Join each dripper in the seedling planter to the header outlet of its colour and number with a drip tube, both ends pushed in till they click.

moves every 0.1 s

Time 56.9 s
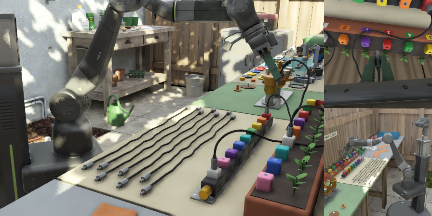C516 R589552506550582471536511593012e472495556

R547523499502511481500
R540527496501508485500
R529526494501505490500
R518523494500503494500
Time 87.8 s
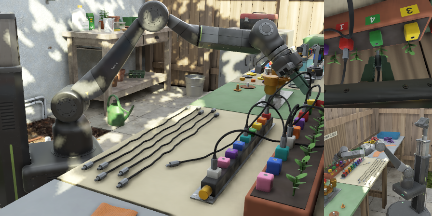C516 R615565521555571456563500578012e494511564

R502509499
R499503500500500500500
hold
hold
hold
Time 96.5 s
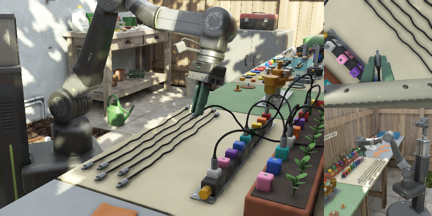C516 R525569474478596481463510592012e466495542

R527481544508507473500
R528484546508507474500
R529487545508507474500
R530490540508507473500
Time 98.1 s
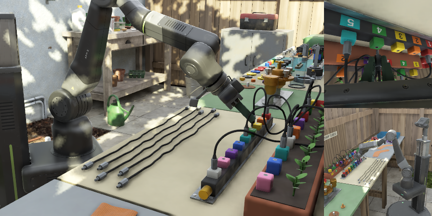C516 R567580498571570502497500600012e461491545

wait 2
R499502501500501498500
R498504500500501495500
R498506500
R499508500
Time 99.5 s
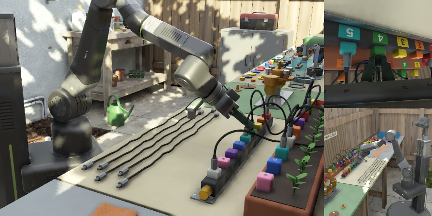C516 R567585497577564501498501600012e462492543

R499504501
R499498501
R499496501
hold
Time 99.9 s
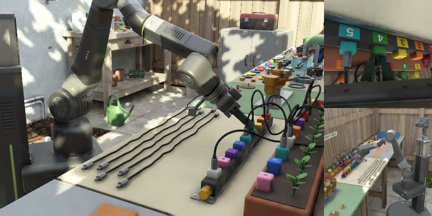C516 R567585497574567501498500600012e462492544

hold
R499497501500500500512
hold
R499499501
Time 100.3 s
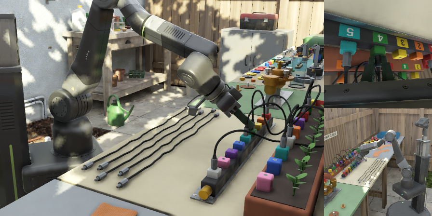C516 R567585497573568501498500600014e462492544

hold
R496499500
R492493500
R486485501499499501500
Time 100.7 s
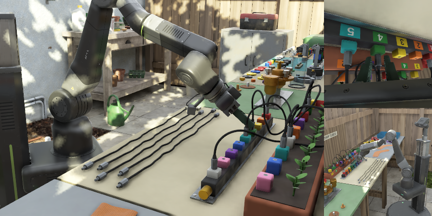C516 R566584497574568501498500600024e460492544

R480479502498498503500
R471471503496496507500
R464464504493493512500
R458462503490491517500
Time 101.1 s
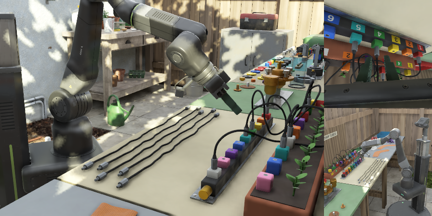C516 R557574498569573501493504600024e450487550

R456465499488489520500
R454474489487488521500
R453485478487488522500
R452497467487488523500
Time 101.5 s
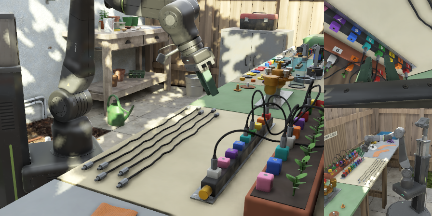C516 R538561495546589496475517595024e442484554

R452505459487488523500
R452510454487488522500
R452510453486488522500
R452510454486488523500
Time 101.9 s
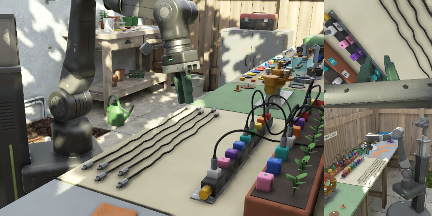C516 R516564475514597482450523583024e444485550

R453510454486488523500
R453511454487488523500
R454513455487488522500
R459518459486488522500
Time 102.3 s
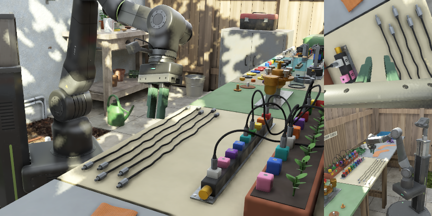C516 R496568456488593464430518569024e447487544

R465525463486488522500
R474534469487488521500
R481540475489489519500
R488538482491491515500
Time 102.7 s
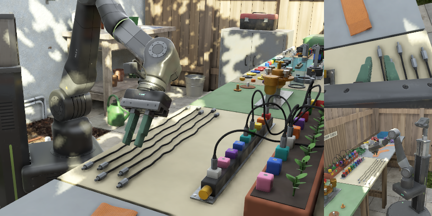C516 R484581442470578445416506554024e452491536

R492533487493494511500
R495522493496497506500
R497513496
R498505499
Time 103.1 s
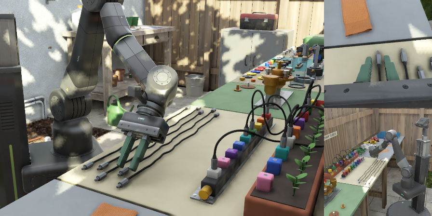C516 R482591438465571438413500549024e457495530

hold
R500500501
hold
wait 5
R499503500
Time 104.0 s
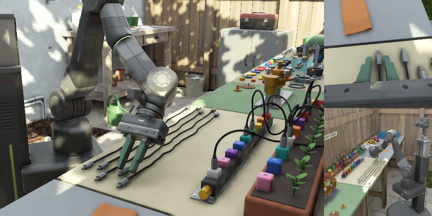C516 R482592437466571438413500549024e457495530

R498506498
R498510497500499500500
R497511497
R497511497
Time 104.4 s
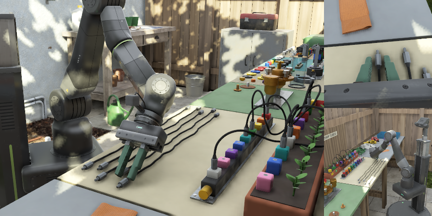C516 R481597436466571438412500548024e458496528

R498508497
R499504499
hold
hold
hold
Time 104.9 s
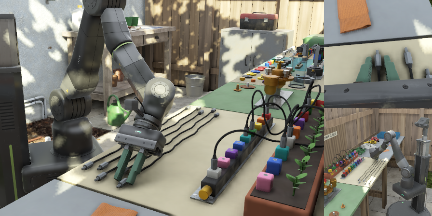C516 R481598435466571438412500548024e459497526

R500499500499500500476
hold
R500500501
hold
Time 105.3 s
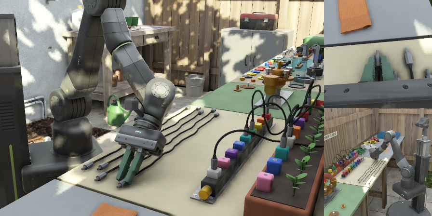C516 R481598435466570438412500548012e459497526

hold
hold
R500497502
R500492503501500499500
R502483505501502497500
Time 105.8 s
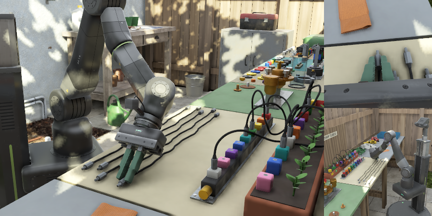C516 R481597436466571438412500548012e458497527

R504474508502505494500
R507465513503508489500
R509458517504511484500
R511455516505514481500
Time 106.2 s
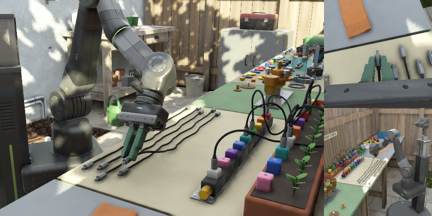C516 R483586439470577443417509556012e452491535

R514456510507516479500
R517460499507516478500
R519464488507516478500
R522467478507516478500
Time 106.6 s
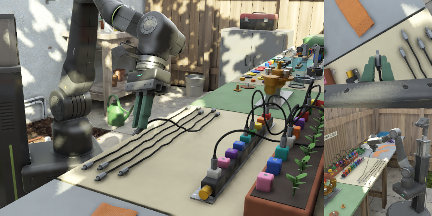C516 R490568442484589456438526574012e448489538

R525470471506517478500
R528474468506517477500
R532477469506516477500
R536481471506516477500
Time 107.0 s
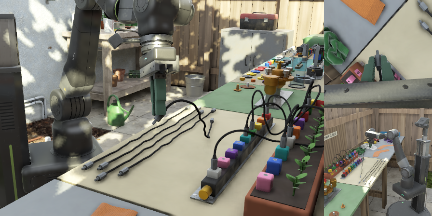C516 R503555428508594468472533590012e452494527

R540485474506516477500
R543489476506516477500
R545491477506516477500
R545496477506517477500
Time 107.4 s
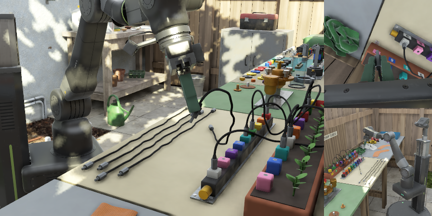C516 R521550417532591472505528596012e459503515

R544501478506517477500
R541509480506516477500
R538516481505516478500
R534522482505514481500
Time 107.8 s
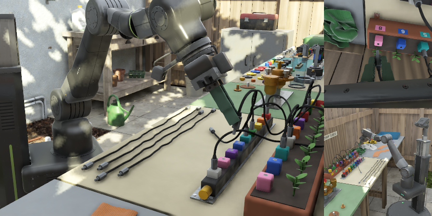C516 R537553409551581471532514594012e464510508

R531526485504511484500
R524526488502508488500
R516523492501505493500
R509517496
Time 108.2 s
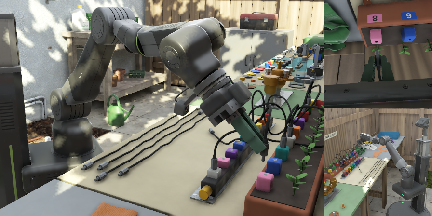C516 R549563402562571466547501588012e468516504

R504511499
R501506500
hold
hold
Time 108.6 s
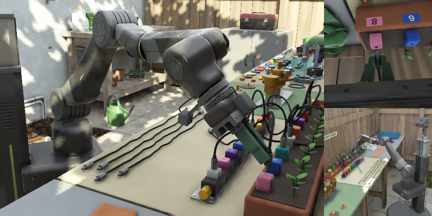C516 R551568401562571466548501588012e469518503

hold
R498501501
R497504501
R498506501
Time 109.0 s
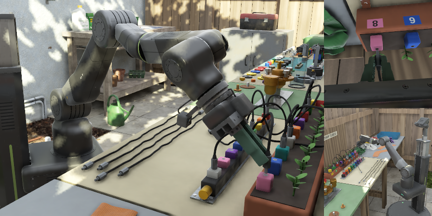C516 R550569401562571466548501588012e469517503

R499507501
R500509501
R499511501
R499515501
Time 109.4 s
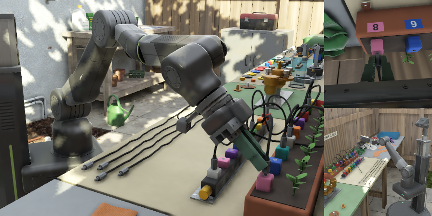C516 R550571401563569465548501588012e469517503

R500519501
R500524501
R500527501
R500527501503500503500
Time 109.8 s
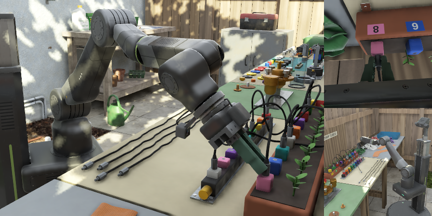C516 R550573401565567464548501588012e469517503

R500526501
R500518501
R500510502
R500502502
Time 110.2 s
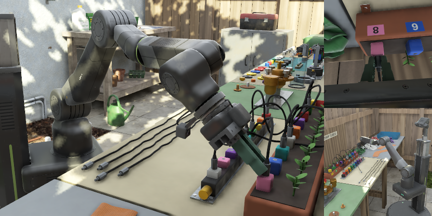C516 R550573401564569465548500588012e469518503

R499496502
R499494502
hold
hold
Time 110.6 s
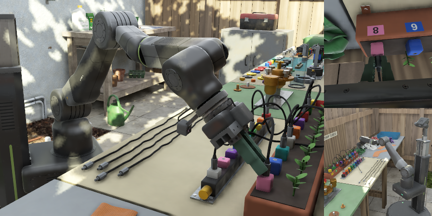C516 R550573401562571466548500588012e469518503

R499495502499500499512
R499497502
R499498501
R499498502
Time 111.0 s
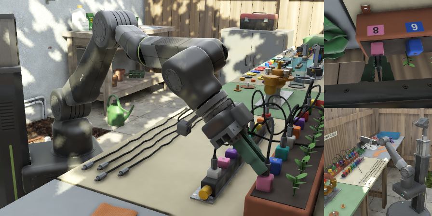C516 R550573401562570466548501588022e469518503

R497496503
R494494504501500500500
R489486508502501501500
R485478514503502503500
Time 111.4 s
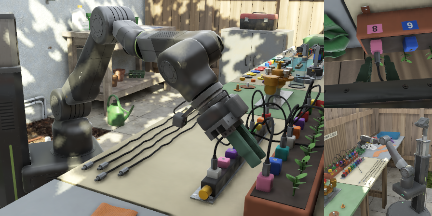C516 R547568404561571466549499587024e467515505

R480468522506503505500
R477463529510505507500
R476464538514508509500
R477470547517509511500
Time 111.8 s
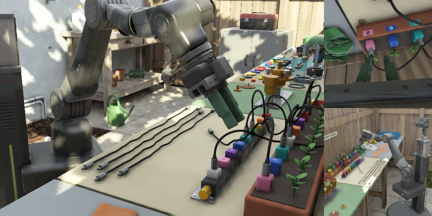C516 R537554417550582474557492582024e463506513

R479480554518510512500
R480490560519510513500
R481500565519510513500
R483506567519510513500
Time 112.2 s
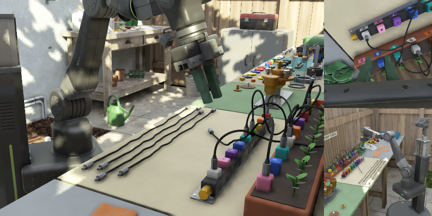C516 R529551442532594491570483569024e459499524

R487509568519510513500
R491511567519510513500
R500513566519509512500
R508516565519509512500
